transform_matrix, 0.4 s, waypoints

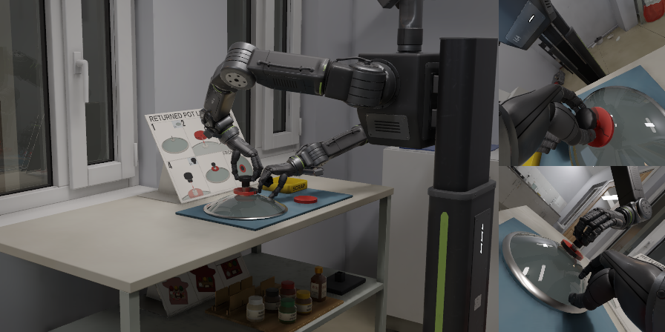R 475 46 43, 25 47 -85, 40 75 53, 18, tips 13 18 105, 13 61 106, 5 36 63, -8 34 56, -18 33 50. L 477 145 107, 0 1 -100, 94 35 0, 37, tips 12 -15 104, 18 -65 106, 4 -65 106, -10 -60 103, -23 -66 92. Base. Camera -732 1701 494, 60 -78 -18, -79 -61 0
right matrix: -0.884 0.397 0.246 0.475 0.467 0.751 0.466 0.046 0.001 0.527 -0.850 0.043; gripper: 0.018; thumb: 0.013 0.018 0.105; index: 0.013 0.061 0.106; middle: 0.005 0.036 0.063; ring: -0.008 0.034 0.056; little: -0.018 0.033 0.050
left matrix: -0.352 0.936 -0.001 0.477 0.936 0.352 0.006 0.145 0.006 0.001 -1.000 0.107; gripper: 0.037; thumb: 0.012 -0.015 0.104; index: 0.018 -0.065 0.106; middle: 0.004 -0.065 0.106; ring: -0.010 -0.060 0.103; little: -0.023 -0.066 0.092
base: 0.000 0.000 0.000

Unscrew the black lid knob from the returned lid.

right matrix: -0.884 0.397 0.246 0.475 0.467 0.750 0.469 0.047 0.001 0.530 -0.848 0.040; gripper: 0.022; thumb: 0.014 0.015 0.105; index: 0.012 0.061 0.105; ring: -0.009 0.034 0.056
left matrix: -0.917 0.398 0.000 0.476 0.398 0.917 0.003 0.144 0.001 0.003 -1.000 0.106; gripper: 0.020; thumb: 0.014 -0.034 0.100; index: 0.017 -0.053 0.103; middle: 0.003 -0.057 0.104; ring: -0.010 -0.058 0.103; little: -0.023 -0.060 0.092
